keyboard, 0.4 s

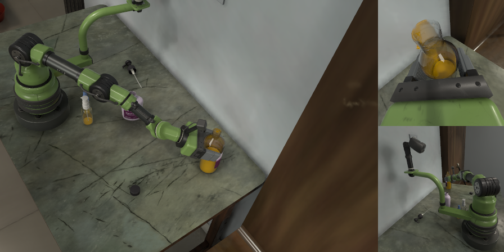R 196 950 695, 95 33 -3, -3 0 -100, 63. Camera 1067, 10 77 63, 99 -12 0

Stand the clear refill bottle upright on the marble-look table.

> z31
